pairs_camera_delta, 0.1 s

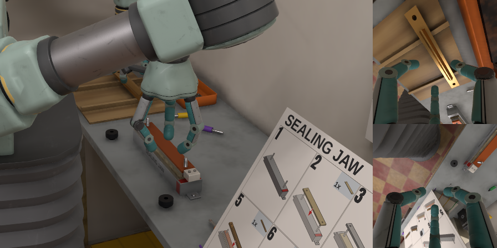R -31 28 1046, -4 89 45, 88 -18 44, 41, tips 0 -29 146, 25 14 146, -25 14 147. L -160 -139 1661, -4 90 43, 90 -15 41, 72, tips 0 45 146, 38 -22 146, -38 -22 147. Base. Camera 688, 4 -90 -44

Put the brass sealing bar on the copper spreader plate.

R: position x=+0 y=+0 z=+0 grip=-1 thumb thumb_x=+0 thumb_y=+0 thumb_z=+0 index index_x=+0 index_y=-1 index_z=+0 middle middle_x=+0 middle_y=+0 middle_z=+0 | L: position x=-2 y=-4 z=+11 rotation rx=+0.4 ry=+0.1 rz=+0.0 grip=+1 thumb thumb_x=+0 thumb_y=+0 thumb_z=+0 index index_x=+0 index_y=-1 index_z=+0 middle middle_x=+0 middle_y=+0 middle_z=+0 | base forward=+0 left=+0 turn_left=+0.0
